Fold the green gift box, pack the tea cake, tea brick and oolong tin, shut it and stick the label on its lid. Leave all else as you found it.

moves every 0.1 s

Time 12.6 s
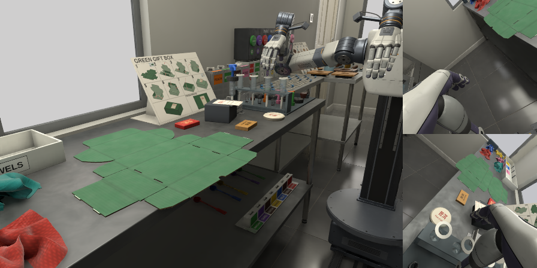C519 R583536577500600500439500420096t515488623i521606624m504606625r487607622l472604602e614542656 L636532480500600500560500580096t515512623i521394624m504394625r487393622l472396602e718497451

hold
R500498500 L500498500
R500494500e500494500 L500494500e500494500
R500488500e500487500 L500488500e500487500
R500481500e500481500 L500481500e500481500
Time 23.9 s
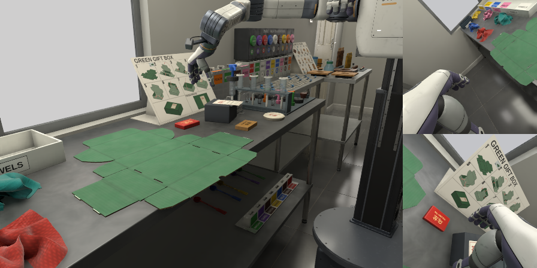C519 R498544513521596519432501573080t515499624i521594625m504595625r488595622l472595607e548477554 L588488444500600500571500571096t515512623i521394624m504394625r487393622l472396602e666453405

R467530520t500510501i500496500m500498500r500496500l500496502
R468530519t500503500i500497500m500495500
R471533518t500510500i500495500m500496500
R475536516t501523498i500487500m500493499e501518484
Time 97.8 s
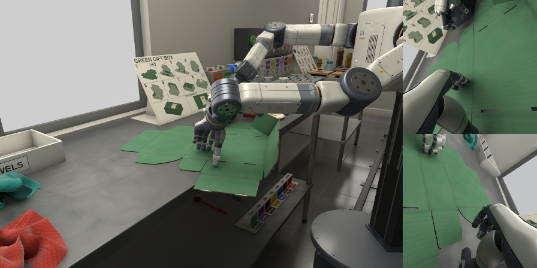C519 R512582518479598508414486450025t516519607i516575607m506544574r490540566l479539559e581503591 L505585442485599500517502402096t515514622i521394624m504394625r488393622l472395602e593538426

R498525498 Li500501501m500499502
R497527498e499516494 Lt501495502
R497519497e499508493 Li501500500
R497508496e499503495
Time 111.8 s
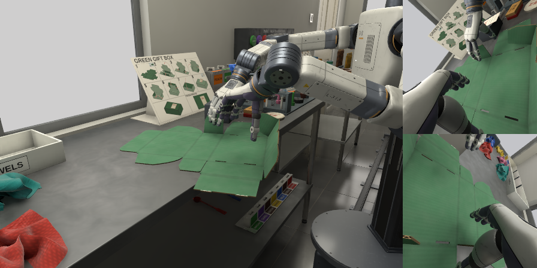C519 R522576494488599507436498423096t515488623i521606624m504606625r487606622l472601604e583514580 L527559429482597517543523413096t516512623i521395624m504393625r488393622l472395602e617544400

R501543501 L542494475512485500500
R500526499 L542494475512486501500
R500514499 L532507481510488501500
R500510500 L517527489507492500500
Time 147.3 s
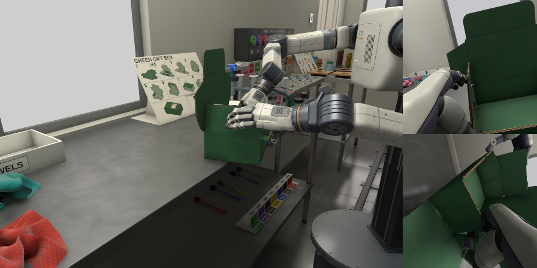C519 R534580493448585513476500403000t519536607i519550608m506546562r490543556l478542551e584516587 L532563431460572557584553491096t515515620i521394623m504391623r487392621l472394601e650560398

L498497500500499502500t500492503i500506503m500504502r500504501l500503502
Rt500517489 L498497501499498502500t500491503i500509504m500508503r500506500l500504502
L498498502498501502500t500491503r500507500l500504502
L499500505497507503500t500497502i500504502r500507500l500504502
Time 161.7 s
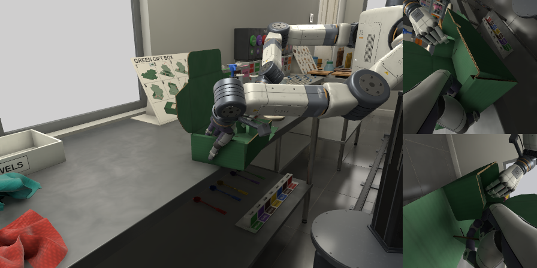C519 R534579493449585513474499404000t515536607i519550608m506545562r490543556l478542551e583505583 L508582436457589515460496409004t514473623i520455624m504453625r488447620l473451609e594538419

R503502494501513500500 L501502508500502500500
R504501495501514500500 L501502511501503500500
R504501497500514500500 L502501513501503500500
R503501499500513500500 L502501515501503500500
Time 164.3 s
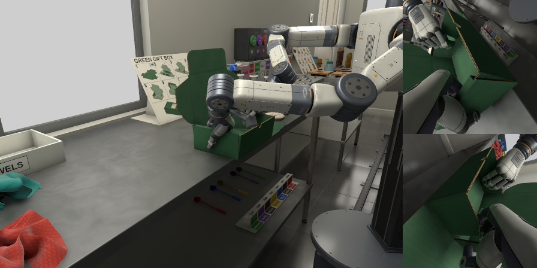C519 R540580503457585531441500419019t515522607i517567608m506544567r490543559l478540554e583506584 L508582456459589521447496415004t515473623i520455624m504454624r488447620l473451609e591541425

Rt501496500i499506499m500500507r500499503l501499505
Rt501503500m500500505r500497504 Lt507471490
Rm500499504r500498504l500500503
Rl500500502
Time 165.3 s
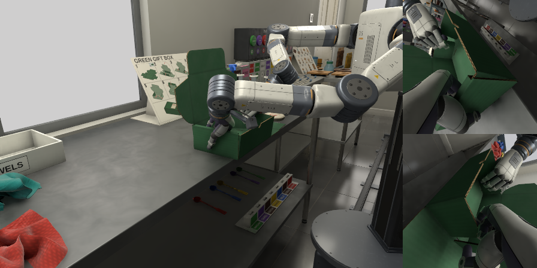C519 R541578502457585531441500419018t516524606i517570608m506544574r490540566l479540560e583505584 L508582456457587523447496416004t515473624i520455624m504454625r488447620l473451609e592542424

R511477491 L498502492507501511500
R510473491499500499500 L498502492507501511500
R508465494498501498500 L497502491506501511500
R508461492497502497500e502478500 L498504494505501509500
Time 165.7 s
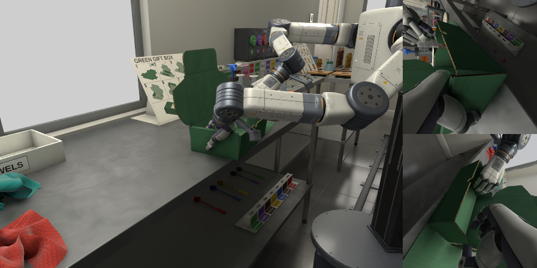C519 R546566499458586530441499419018t516524606i517570608m506544574r490540566l479540560e584499583 L506582453445578531446495416003t517473624i521455624m504456624r488447620l473451609e597546421

R510464486496503497500e502478494 L499509497
R513475476496503497500 L500510499
R516490467496503497500 L500510500501500500500
R517500461496503496500e497512470
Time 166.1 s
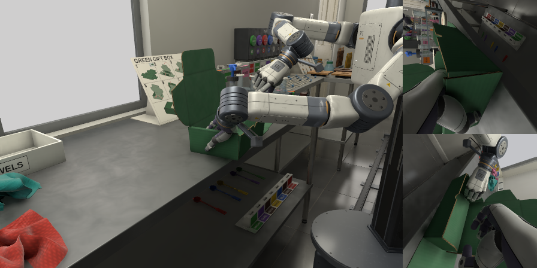C519 R552555490463589527438497422018t516524606i517570608m506544574r490540566l479540560e584493578 L506582453441574532446494416003t517474624i521455624m504456624r488447620l473451609e598547420

R518504460496503496500e497526469
R517506461496503497500e499534469
R516512463496502497500e501542470 Le500507500
R509521469497502498500e504547474 Lt504470490m502512491
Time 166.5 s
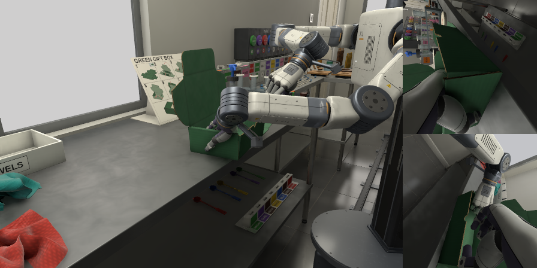C519 R560558474468592523435496425018t516524606i517570608m506544574r490540566l479540560e583506565 L506582453441574532446494416003t517474624i521455624m504456624r488447620l473451609e598548420

R501532480e506547483
R496536490e506538492
R494528498e504525499
R495519501e503518503
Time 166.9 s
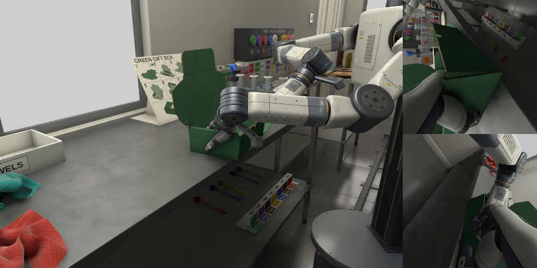C519 R560569469469592522434496425018t516524606i517570608m506544574r490540566l479540560e586521560 L506582453441574532446494416003t516474624i521455624m504456623r488447620l473451609e598547420

R495516502e503517504
R496512502e503515503
R497507501e501506502
R498503500500500499500e500501501
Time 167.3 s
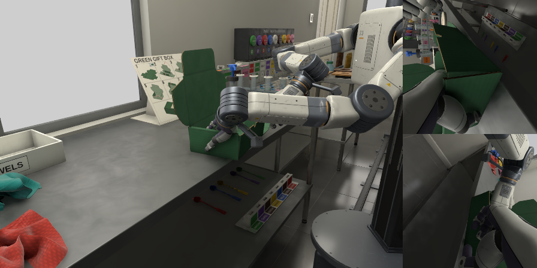C519 R559574470469592522434495425018t516524606i517570608m506544574r490540566l479540560e587527561 L506582453441574532446494416003t516474624i521455624m504456623r488447620l473451609e598547420

R498501499
hold
hold
Re498491500
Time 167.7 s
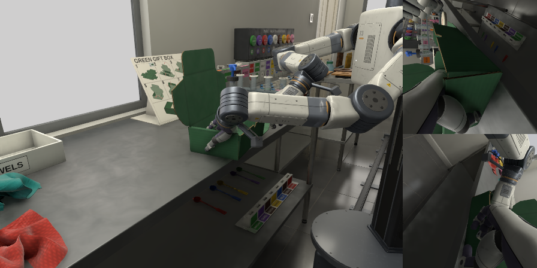C519 R559574470470593522434496425018t516524606i517570608m506544574r490540566l479540560e587527561 L506582453441574532446494416003t516474624i521455624m504456623r488447620l473451609e598547420

Re496481499
Re496478497
hold
hold
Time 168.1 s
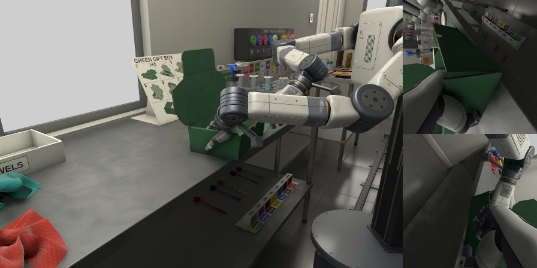C519 R559574470470593522434496425018t516524606i517570608m506544574r490540566l479540560e585520561 L506582453441574532446494416003t516474624i521455624m504456623r488447620l473451609e598547420

Lt503470489i497518490
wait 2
R493502503500497500500e500506508 L499510499
R487503507500494500500e500512515 L499511499
R483503510500493500500e501517518 L499512499
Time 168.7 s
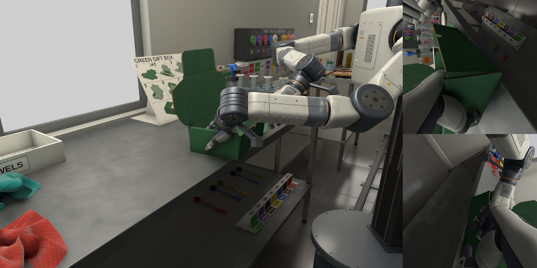C519 R557574471468593521437496423018t516524606i517570608m506544574r490540566l479540560e585522563 L506582453441574533446494416003t516474624i521455624m504456623r488447620l473451609e598547420

R484504510500494499500e502517517 L499513499
R483504509500494499500e501510516 L499514499t503468487i497516491m501506496
R483504508500494500500 L499515499
R484503507500496500500 L499516499
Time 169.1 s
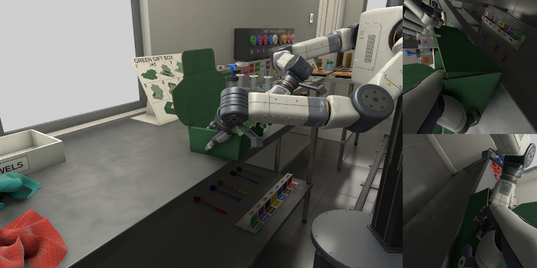C519 R551575475467593518444496417018t516524606i517570608m506544574r490540566l479540560e586526569 L506582453441574532446494416003t516473623i521455624m504455624r488447620l473451609e598547420

R486502506 L499517499
R487502505 L499520499
R488503504 L499522499
R490503503 L499523499
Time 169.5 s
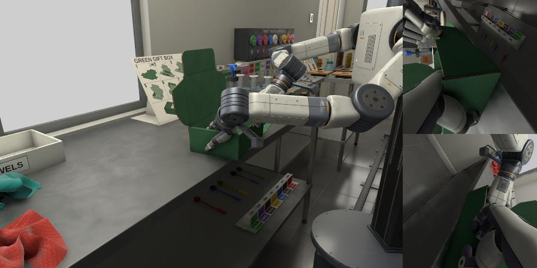C519 R547575477466593517445495416018t516524606i517570608m506544574r490540566l479540560e585526572 L506583453440574532447493416003t515473623i521454624m503455624r488447620l473451609e598547420

hold
hold
Rm500500501
Ri499500500
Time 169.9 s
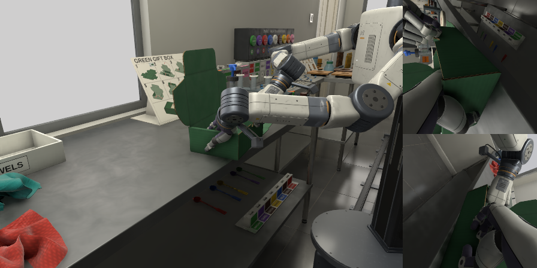C519 R546574478466593517445495416018t516524606i517570608m506544574r490540566l479540560e585526572 L506583452441574531447493416003t514473623i521454624m503455624r488447620l473451609e598547420

L499522499
hold
Rm499500500
hold
L499525499
Ri499500500 L499531499
L499534499
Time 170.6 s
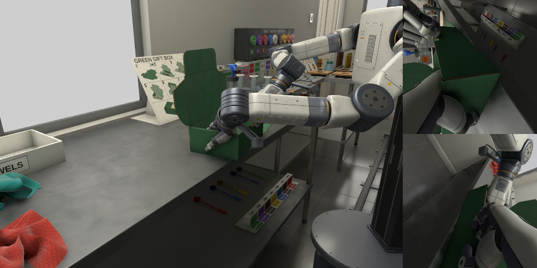C519 R547574478466593517445495416018t516524606i517570608m505544575r490540566l479540560e585526572 L506583453440574531447493416003t514473623i521455624m503455624r488447620l473451609e598547420

L499534499
hold
Rm501500500
hold
hold
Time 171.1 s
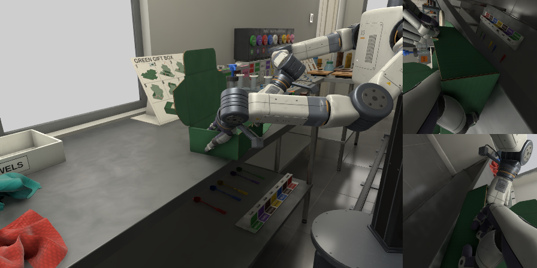C519 R547574478466593517445495416018t516524606i517570608m506544575r490540566l479540560e585526572 L506584453441575530447492416003t513473623i521455624m503456624r488447620l473451609e598547421

Re498492500
Re495477498
Re494467498
Re495464496
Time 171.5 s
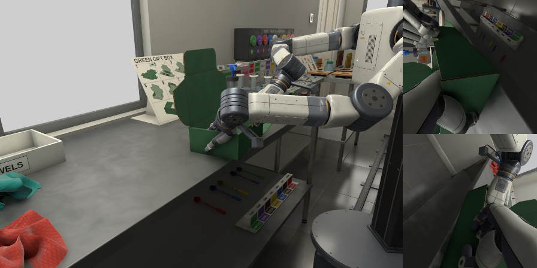C519 R547574478466593517445495416018t516524606i517570608m506544575r490540566l479540560e584519571 L506584453441575530447492415003t513473623i521455624m503456623r488447620l473451609e598547421

Re497464494
Re498463491 Le501506505
Re499474494
Ri499499499
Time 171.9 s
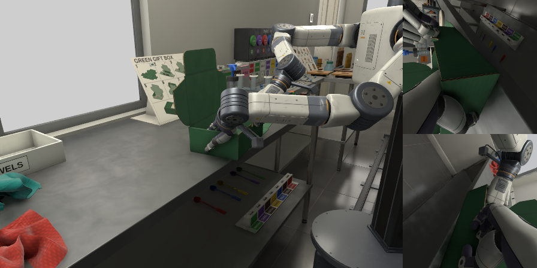C519 R547574478466592517445495416018t516524606i517570608m506544575r490540566l479540560e583506569 L506584452441575530447492415003t513473623i521455624m503456624r488447620l473451609e598546421

hold
hold
R510494494i499499500e500506504 L499522499
R525482492e500516507 L499511499
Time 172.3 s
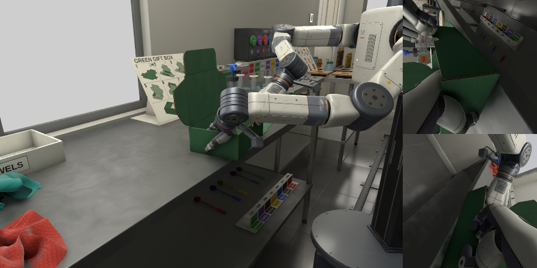C519 R550572477467593517445496417018t516524606i517570607m506544575r490540566l479540560e583506569 L506583452441575530447493416003t513473623i521455624m503456624r488447620l473451609e598546420

R530471500500500499500e500518515 L498501499
R526465513500501499500i500501500e500504521 L499493499
R525467520496505499500e500494524 L499492500e499498500
R528473519491509499500e500494523 L500493501502501501500t504470489m502508496
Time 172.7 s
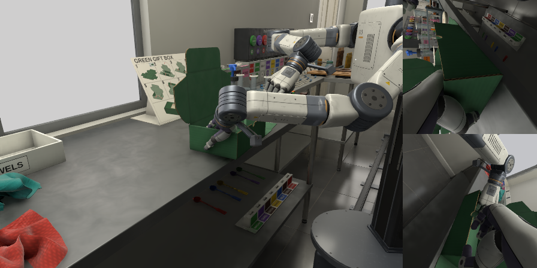C519 R561559482468594515441493419018t516524606i517570607m506544575r490540566l479540560e583509576 L506581452442575532446494416004t514473623i521454624m503454624r488447620l473451609e598546420

R527485514488513498500 L502498501501502500500t503477493i498514494m502507497r500500501e499502500
R523492508487514498500 L502498500501503500500t504476492m502507496
R521497505486515497500 L503499501501503501500t504473491i498516492m501509495
R521501505486515497500 L505502501501504500500t505470489i498518491m500510494r500502499
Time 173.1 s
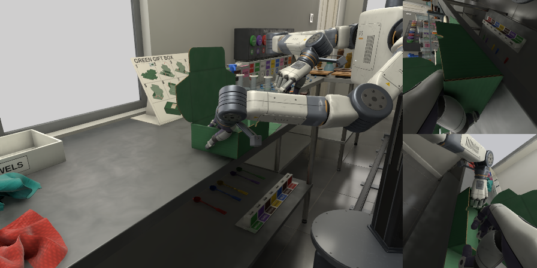C519 R571556485473596502427481435018t516524606i517570607m506544575r490540566l479540560e583512582 L507581453443574535443495418004t513473623i520454624m506454625r488447621l473451609e598546420

R521501505486515498500 L505500501500504500500
R521500505487515498500 L504500501500504500500
R521500504487515498500 L505500501500504500500i497517491
R521500504487515498500e502515494 L505500501500503500500
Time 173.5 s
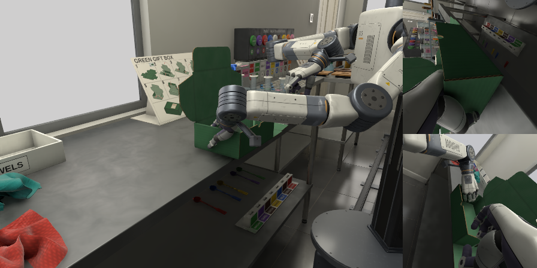C519 R580555487475596489414473457018t516524606i517570607m506544575r490540566l479540560e584520582 L509581453445574538438495421004t513473623i521455624m503455625r488448620l473451609e598546420

R520501504487514498500e502513494 L505500501500503500500
R519501504487513498500e502513495 L505501501500503500500
R513501503492509498500 L504501501500503500500
R505500501497504499500 L503501501
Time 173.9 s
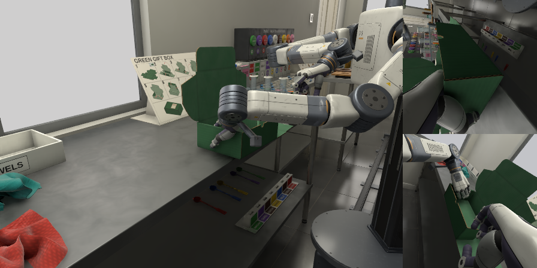C519 R586555488475594479408470475018t516524606i517570607m506544575r490540566l479540560e585525580 L511581454447574540436495424004t513473623i521454624m503455625r488448620l473451609e598546419

L502505501500502500500
L501509500
L500508500
hold
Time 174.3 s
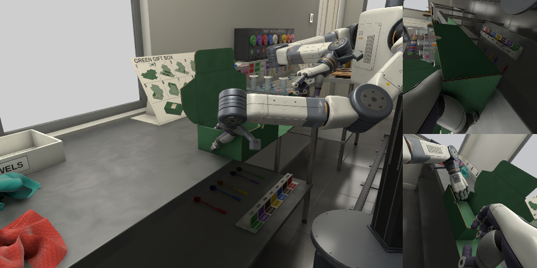C519 R586555488475594479408470475018t516524606i517570607m506544575r490540566l479540560e585525579 L511583454447575541435495425004t514473623i521454624m503455625r488448620l473451609e598546420

hold
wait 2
L500502498501499501500 B500500499
L501502495 B500500496
L503502492500498500500t504470488i497517491m503510493 B500500494
